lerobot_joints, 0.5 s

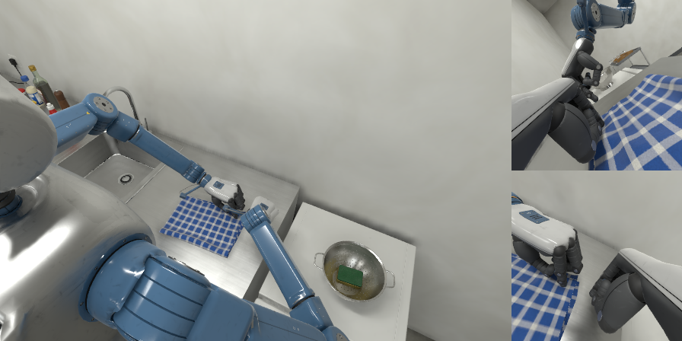R joints 19 43 -50 116 14 -62 64, 623 -144 115, 4 22 -98, 100 0 4, 0, tips 30 62 114, 24 68 177, 9 62 106, -14 57 94, -31 55 85. L joints 75 24 -129 79 30 32 37, 635 -56 80, -1 -50 -87, 0 87 -50, 0, tips 30 -62 114, 25 -65 176, 9 -62 105, -15 -58 94, -31 -55 85. Torso joints 636. Camera -10 -437 1149, 63 29 -72, 45 -89 3
{"right_j1.pos": 18.8, "right_j2.pos": 42.6, "right_j3.pos": -49.6, "right_j4.pos": 116.4, "right_j5.pos": 13.8, "right_j6.pos": -62.1, "right_j7.pos": 63.9, "right_grip.pos": 0, "right_thumb_x.pos": 30.0, "right_thumb_y.pos": 62.4, "right_thumb_z.pos": 114.0, "right_index_x.pos": 24.4, "right_index_y.pos": 67.8, "right_index_z.pos": 176.8, "right_middle_x.pos": 8.9, "right_middle_y.pos": 61.6, "right_middle_z.pos": 105.6, "right_ring_x.pos": -14.0, "right_ring_y.pos": 56.8, "right_ring_z.pos": 94.2, "right_little_x.pos": -31.4, "right_little_y.pos": 54.9, "right_little_z.pos": 85.2, "left_j1.pos": 75.2, "left_j2.pos": 24.1, "left_j3.pos": -129.3, "left_j4.pos": 78.6, "left_j5.pos": 29.5, "left_j6.pos": 32.4, "left_j7.pos": 36.9, "left_grip.pos": 0, "left_thumb_x.pos": 30.2, "left_thumb_y.pos": -61.9, "left_thumb_z.pos": 114.3, "left_index_x.pos": 24.9, "left_index_y.pos": -65.0, "left_index_z.pos": 175.7, "left_middle_x.pos": 8.6, "left_middle_y.pos": -61.7, "left_middle_z.pos": 105.3, "left_ring_x.pos": -14.6, "left_ring_y.pos": -57.5, "left_ring_z.pos": 94.4, "left_little_x.pos": -31.2, "left_little_y.pos": -54.9, "left_little_z.pos": 84.6, "t1.pos": 636.2}

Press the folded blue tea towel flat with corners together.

{"right_j1.pos": 18.7, "right_j2.pos": 42.6, "right_j3.pos": -49.6, "right_j4.pos": 116.5, "right_j5.pos": 13.7, "right_j6.pos": -62.1, "right_j7.pos": 64.0, "right_grip.pos": 0, "right_thumb_x.pos": 29.6, "right_thumb_y.pos": 63.0, "right_thumb_z.pos": 113.9, "right_index_x.pos": 24.3, "right_index_y.pos": 67.8, "right_index_z.pos": 177.1, "right_middle_x.pos": 8.8, "right_middle_y.pos": 61.3, "right_middle_z.pos": 106.3, "right_ring_x.pos": -14.2, "right_ring_y.pos": 56.5, "right_ring_z.pos": 94.5, "right_little_x.pos": -31.5, "right_little_y.pos": 55.0, "right_little_z.pos": 85.2, "left_j1.pos": 74.8, "left_j2.pos": 23.6, "left_j3.pos": -128.9, "left_j4.pos": 78.8, "left_j5.pos": 29.6, "left_j6.pos": 31.6, "left_j7.pos": 36.7, "left_grip.pos": 0, "left_thumb_x.pos": 30.6, "left_thumb_y.pos": -62.6, "left_thumb_z.pos": 114.3, "left_index_x.pos": 23.9, "left_index_y.pos": -68.8, "left_index_z.pos": 176.7, "left_middle_x.pos": 8.6, "left_middle_y.pos": -61.7, "left_middle_z.pos": 105.3, "left_ring_x.pos": -14.6, "left_ring_y.pos": -57.6, "left_ring_z.pos": 94.3, "left_little_x.pos": -31.0, "left_little_y.pos": -54.9, "left_little_z.pos": 84.5, "t1.pos": 636.0}
